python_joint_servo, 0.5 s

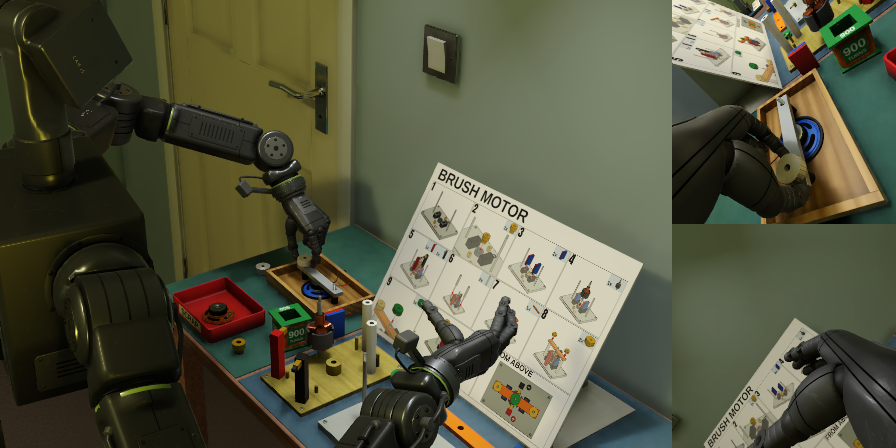R joints -6 52 -3 125 34 -6 115, 505 -220 250, 42 89 16, 90 -43 1, 81, tips 13 -10 103, 18 89 104, 3 90 105, -11 90 102, -24 88 86. L joints 85 63 -104 83 124 -51 -66, 522 311 52, -1 2 -100, -35 94 3, 18, tips 14 -18 104, 13 -61 105, 6 -38 54, -9 -36 48, -18 -35 43. Torso joints 673. Base. Camera -99 -1059 884, 40 80 -45, 90 -45 0
right.servo_j([-0.104, 0.913, -0.047, 2.174, 0.588, -0.099, 2.000])
right.gripper.move(0.081)
right.move_thumb(0.013, -0.010, 0.103)
right.move_index(0.018, 0.089, 0.104)
right.move_middle(0.003, 0.090, 0.105)
right.move_ring(-0.011, 0.090, 0.102)
right.move_little(-0.024, 0.088, 0.086)
left.servo_j([1.480, 1.103, -1.822, 1.457, 2.166, -0.891, -1.155])
left.gripper.move(0.018)
left.move_thumb(0.014, -0.018, 0.104)
left.move_index(0.013, -0.061, 0.105)
left.move_middle(0.006, -0.038, 0.054)
left.move_ring(-0.009, -0.036, 0.048)
left.move_little(-0.018, -0.035, 0.043)
torso.move(0.673)
base.move(0.000, 0.000, 0.000)

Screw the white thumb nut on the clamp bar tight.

right.servo_j([-0.104, 0.910, -0.052, 2.169, 0.586, -0.094, 1.997])
left.servo_j([1.596, 1.215, -1.993, 1.879, 0.990, -0.659, 0.762])
left.gripper.move(0.021)
left.move_thumb(0.013, -0.016, 0.104)
left.move_index(0.013, -0.062, 0.105)
left.move_middle(0.005, -0.037, 0.062)
left.move_ring(-0.008, -0.034, 0.053)
left.move_little(-0.018, -0.033, 0.047)
torso.move(0.674)
